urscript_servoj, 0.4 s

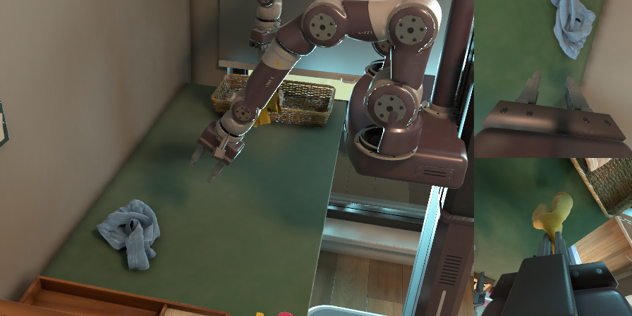R joints 16 10 37 94 0 37 17, 413 -292 1047, 1 -1 -100, -55 -84 0, 10. L joints -7 -4 89 66 7 0 -99, 480 138 950, 49 -6 -87, 86 -15 49, 48. Torso joints 802. Base. Camera 127 1312 1744, 19 -83 -53, -97 -24 2
servoj([0.2820, 0.1817, 0.6479, 1.6463, -0.0070, 0.6540, 0.3029]) # right
rq_move(227) # right
servoj([-0.1194, -0.0758, 1.5477, 1.1595, 0.1158, -0.0032, -1.7286]) # left
rq_move(126) # left
set_torso([0.802])
set_base([0.000, 0.000, 0.0000])

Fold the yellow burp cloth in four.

servoj([0.1421, 0.2401, 0.5884, 1.5849, 0.0003, 0.7140, 0.6731]) # right
rq_move(239) # right
servoj([-0.1744, -0.1718, 1.6532, 1.1647, -0.0604, -0.1281, -1.3976]) # left
set_base([0.000, 0.000, 0.0001])
